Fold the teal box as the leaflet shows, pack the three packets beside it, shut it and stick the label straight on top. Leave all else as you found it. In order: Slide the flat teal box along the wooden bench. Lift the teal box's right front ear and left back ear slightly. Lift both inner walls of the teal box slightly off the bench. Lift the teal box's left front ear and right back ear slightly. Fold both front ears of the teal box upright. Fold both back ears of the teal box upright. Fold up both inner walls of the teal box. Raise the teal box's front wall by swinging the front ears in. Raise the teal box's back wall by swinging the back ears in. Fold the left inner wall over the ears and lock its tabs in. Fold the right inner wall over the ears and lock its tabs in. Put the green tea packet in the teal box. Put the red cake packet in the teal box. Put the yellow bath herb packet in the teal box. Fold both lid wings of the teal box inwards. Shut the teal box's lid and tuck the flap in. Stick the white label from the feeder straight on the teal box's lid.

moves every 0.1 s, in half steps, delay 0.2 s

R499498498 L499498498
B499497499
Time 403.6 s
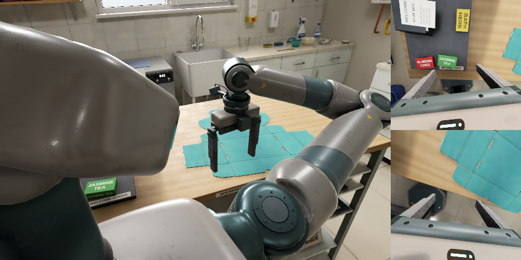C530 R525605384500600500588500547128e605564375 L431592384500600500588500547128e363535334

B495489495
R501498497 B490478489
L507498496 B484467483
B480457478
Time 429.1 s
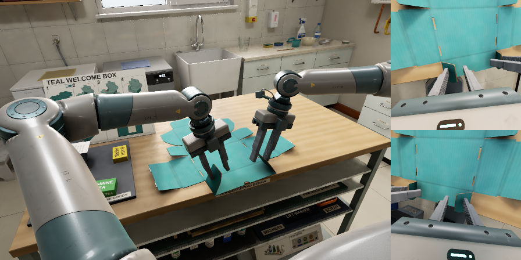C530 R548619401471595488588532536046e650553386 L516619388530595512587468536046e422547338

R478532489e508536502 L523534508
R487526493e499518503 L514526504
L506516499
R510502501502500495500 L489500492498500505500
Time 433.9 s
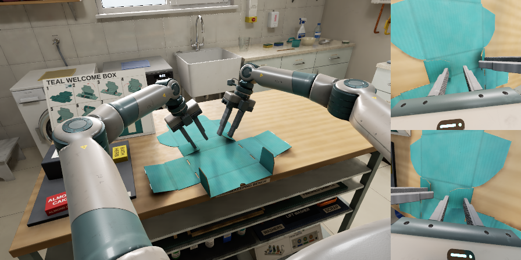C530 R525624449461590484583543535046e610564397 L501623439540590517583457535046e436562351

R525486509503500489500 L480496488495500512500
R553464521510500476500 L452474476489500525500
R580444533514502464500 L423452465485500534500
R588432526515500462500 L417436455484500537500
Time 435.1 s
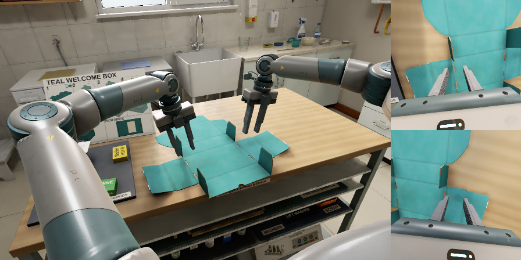C530 R557617444484598494591518538046e632552392 L484617413516598508591482538046e423547339

R634512505502500495500 L401512409496500505500
R627510506502500495500e575508474 L404510414e432508419
R597506505 L429508434497500504500
L457504460
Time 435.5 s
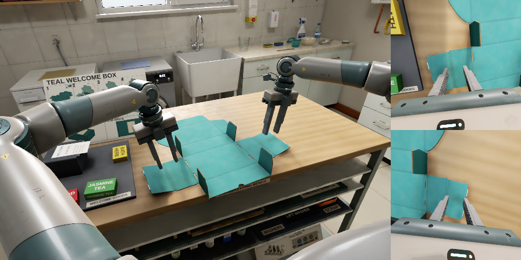C530 R577619445486599495591515538046e647553388 L468619399514599506591484538046e409549325

R522500499
hold
hold
hold
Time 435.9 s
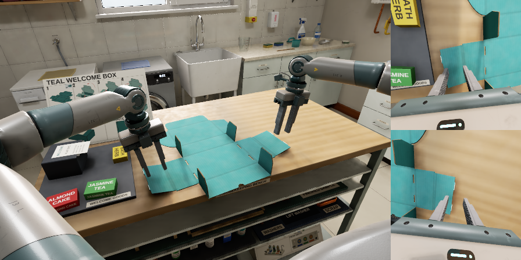C530 R584620445487599494591514538046e651553386 L463620395513599506591486538046e406549320

R501498497
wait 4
R477498488 L481496486
R459502480 L461500476
R455526477 L461524476
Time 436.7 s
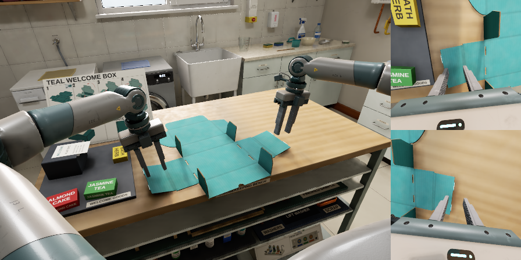C530 R584620445487599494591514538046e651553386 L463620395513599505591486538046e406549320

R464548481 L481548486
R468546484 L512546500
R466524485 L532522512
R466494485 L537490513
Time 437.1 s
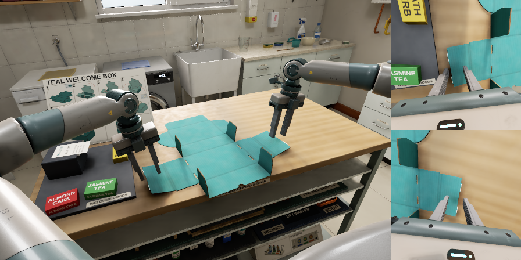C530 R578624442488599495591514538046e648556387 L458624392513599505591486538046e403552317

R469472485 L531472510
R467460482501498502500e477478504 L534460511e520478523
R461458480 L537460513e522478522
R456462479 L543462515e526476527
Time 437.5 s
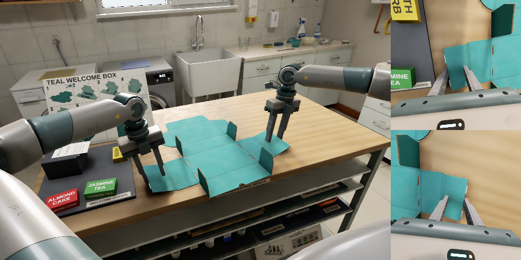C530 R574623441489599495592512538049e646554388 L462623394512599505591488539049e405551321

R452470476 L548468517503500496500
R452476479 L547474519
R448476477 L550474520
R441486473 L558486522
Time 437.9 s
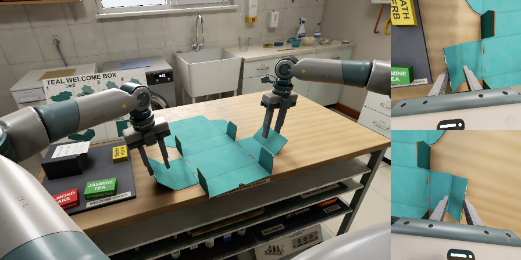C530 R568618439488599495591513539047e643551388 L468617396512599505591487539047e409547324

R440498471499500503500 L561498523503500496500
R448510477495500512500 L555510520505500488500
R462514482489500522500 L540514514511500478500
R471514484487500530500 L532514512513500470500
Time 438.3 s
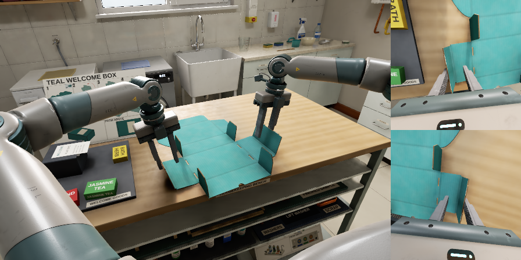C530 R560616435487599495591514539046e639550390 L476616399513599506591486539047e414546329

R476512486487500530500 L523512508513500470500
R498510497498500508500e507514501 L502510499504500491500
R525508509508500482477e483484503 L474508487492500518477
R550504520518500458500e463456503 L451506477482500542500
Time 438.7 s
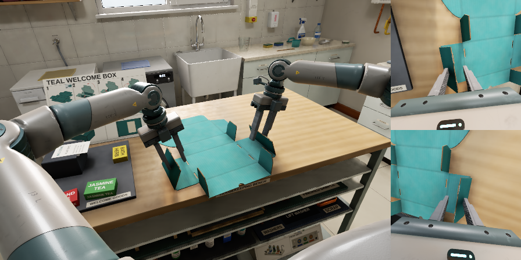C530 R556619433474596489588528537046e642556390 L480618401526596511588472537046e410552327

R558502522522500449462 L442502475478500551465
R546502517519500460500 L454500480482500542500
R523510508 L477508488
L496510497
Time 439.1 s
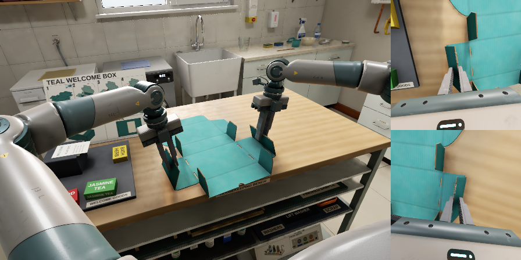C530 R564619437497600499592503539003e637548390 L472618398503600502592496539004e416545331

R499506498499500498500 L502504499
R494484497502500492500 L508482502495500507500e525480516
R484458493506500483500 L516456505493500516500
R472432486510500476500 L531432510489500525500
